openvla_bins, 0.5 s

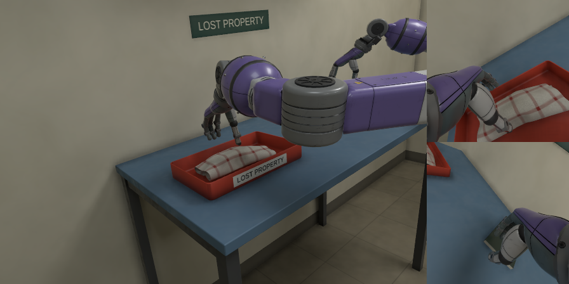R 516 -230 1188, 12 94 33, -91 -3 41, 38, tips 15 20 124, 21 73 125, 4 73 125, -12 73 122. L 39 -14 879, 22 89 40, 58 21 -78, 85, tips 15 3 125, 21 -97 125, 4 -97 125, -13 -97 121. Base. Camera 381, -12 -94 -33

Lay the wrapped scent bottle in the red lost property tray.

128 128 128 128 128 128 100 128 128 128 128 128 128 128 128 128 128 128 128 149 102 82 128 128 128 225 128 128 128 128 128 128 128 128 128 128 128 128 128 128 128
